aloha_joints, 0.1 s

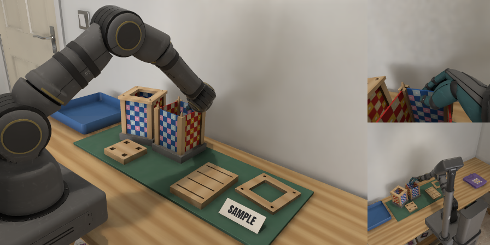R joints 15 46 6 88 -88 -38 116, 639 49 151, 13 76 -64, 99 -14 3, 5, tips 12 30 104, 18 47 106, 3 48 105. Torso joints 574. Base. Camera -167 -582 559, 71 58 -41, 64 -77 3
[0.267, 0.809, 0.101, 1.539, -1.531, -0.656, 2.032, 0.07, 0.012, 0.030, 0.104, 0.018, 0.047, 0.106, 0.003, 0.048, 0.105, 0.574, 0.000, 0.000, 0.000]

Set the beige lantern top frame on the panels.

[0.267, 0.809, 0.101, 1.539, -1.531, -0.656, 2.032, 0.22, 0.012, 0.025, 0.104, 0.018, 0.055, 0.106, 0.003, 0.055, 0.105, 0.574, 0.000, 0.000, 0.000]
